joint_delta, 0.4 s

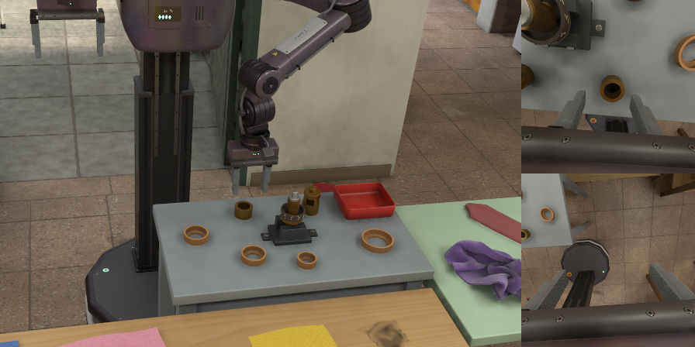R joints -17 146 33 100 -82 52 130, 448 -285 439, 0 0 -100, 0 -100 0, 110. L joints 95 28 -115 97 -66 1 -21, 468 113 84, 1 0 -100, 0 -100 0, 60. Torso joints 806. Base. Camera 1930 -336 1094, -80 26 -53, 26 96 8

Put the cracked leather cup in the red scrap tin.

R500500500499500500499500 L566535509425449585392518 B500500500
